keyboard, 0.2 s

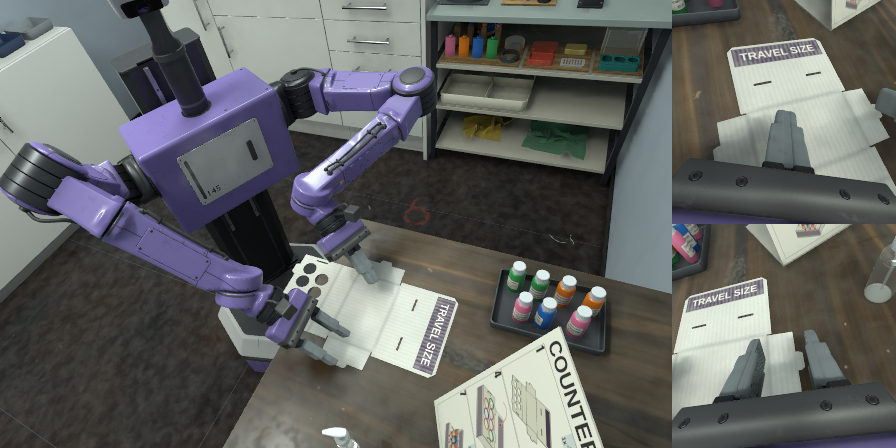R -123 719 342, 72 63 -30, -43 6 -90, 46. L -50 719 485, 48 65 -58, -77 0 -64, 0. Base. Camera 777, -13 74 66, 99 17 0

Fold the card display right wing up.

L> d1
